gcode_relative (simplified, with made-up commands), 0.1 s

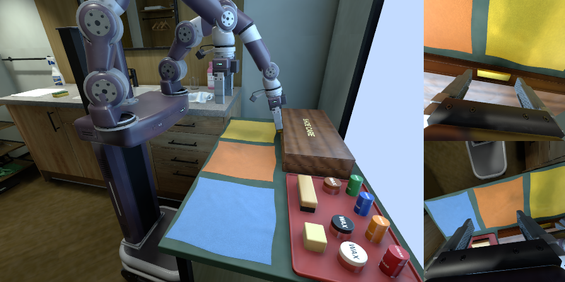R 350 14 256, 0 0 -100, 0 100 0, 94. L 531 242 92, 25 2 -97, -7 100 0, 94. Base. Camera 543 -640 431, -31 83 -45, 94 33 -4

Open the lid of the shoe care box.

T2 G91 G1 X0.5 Y-0.2 Z-2.0
